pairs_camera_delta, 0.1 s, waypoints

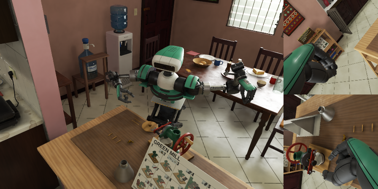R -73 29 1396, 91 40 -14, -42 86 -29, 16, tips 15 25 124, 15 68 125, 6 43 74, -10 41 66, -22 39 60. L 633 42 1237, 5 95 31, -34 -28 90, 0, tips 15 -43 124, 23 -52 125, 7 -51 125, -10 -41 60, -21 -40 54. Base. Camera 1026, 4 -85 -52

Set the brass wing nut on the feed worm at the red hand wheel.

R: position x=-2 y=+16 z=-2 rotation rx=-1.7 ry=-6.6 rz=+1.8 grip=+1 thumb thumb_x=+0 thumb_y=-1 thumb_z=+0 index index_x=+0 index_y=+0 index_z=+0 middle middle_x=+0 middle_y=+0 middle_z=+0 ring ring_x=+0 ring_y=+0 ring_z=+0 little little_x=+1 little_y=+0 little_z=-1 | L: position x=-1 y=+0 z=-1 rotation rx=+0.3 ry=+0.7 rz=+0.4 thumb thumb_x=+0 thumb_y=-3 thumb_z=-1 index index_x=+0 index_y=+1 index_z=+0 middle middle_x=+0 middle_y=+2 middle_z=-1 ring ring_x=+0 ring_y=+0 ring_z=+0 little little_x=+1 little_y=+0 little_z=+1 | base forward=-1 left=+0 turn_left=+0.0
